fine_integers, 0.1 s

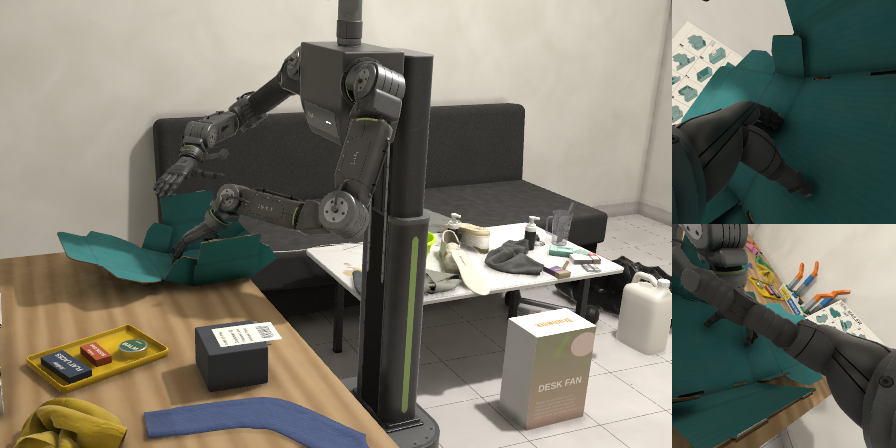R 453 -137 914, 14 18 -97, 68 70 22, 81, tips 103 1 27, 22 120 81, 3 128 86, -15 121 82, -32 104 71. L 457 13 797, 2 0 -100, -87 49 -2, 81, tips 13 10 103, 18 -89 104, 4 -89 105, -11 -90 102, -24 -88 86. Base. Camera 923 1803 1499, -41 -86 -31, -91 42 3
45301,-13746,91399,11457,28382,3363,8060,10267,141,2680,2211,12018,8132,338,12844,8574,-1475,12136,8162,-3242,10373,7102,45723,1265,79657,-15716,26982,-174,8060,1287,1031,10308,1815,-8908,10389,363,-8881,10505,-1099,-9018,10229,-2393,-8781,8563,0,0,0

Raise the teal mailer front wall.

43844,-11699,90455,13844,26048,3355,8060,10263,93,2661,2200,12026,8181,344,12833,8585,-1469,12136,8164,-3241,10371,7106,48157,1696,79601,-15728,26964,-197,8060,1301,1001,10309,1820,-8913,10386,350,-8939,10506,-1097,-8927,10229,-2386,-8771,8569,0,1,0
